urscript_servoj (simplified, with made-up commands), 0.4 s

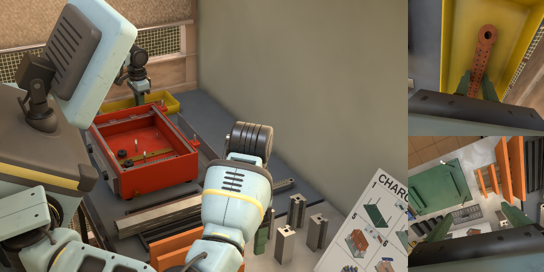R joints 131 57 -72 104 -78 114 -129, 477 -319 242, 0 0 -100, 0 100 0, 110. L joints 112 70 -84 57 89 -86 -5, 511 648 28, 0 -1 -100, -13 99 -1, 26. Torso joints 344. Base. Camera 107 -1007 943, 32 79 -53, 93 -37 0
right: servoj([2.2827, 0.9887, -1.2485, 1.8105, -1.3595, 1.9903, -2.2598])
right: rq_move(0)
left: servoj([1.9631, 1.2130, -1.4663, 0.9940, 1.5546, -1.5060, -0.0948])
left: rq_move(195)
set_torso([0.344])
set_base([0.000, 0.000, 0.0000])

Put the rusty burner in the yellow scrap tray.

left: servoj([1.9612, 1.2131, -1.4662, 0.9946, 1.5549, -1.5040, -0.0856])
left: rq_move(156)
set_base([0.000, 0.000, 0.0003])
